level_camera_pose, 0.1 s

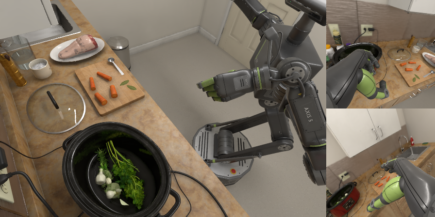R 304 295 871, -47 41 -78, -88 -21 42, 96, tips 15 -12 123, 21 106 124, 4 106 125, -13 107 122, -28 104 102. L 162 419 429, -42 70 58, 85 9 51, 22, tips 16 -20 107, 17 -71 108, 6 -43 74, -10 -40 66, -21 -39 60. Camera 1705, 6 79 61, 100 -7 0
R576574468453541422412479542096t500500500i500500500m500500500r500500500l500500500 L540605357458570558585509551022t500500500i500500500m500500500r500500500l500500500

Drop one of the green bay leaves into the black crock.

L532610361469577556594516531015t500497499i500504499m500500499r500500499l500500499
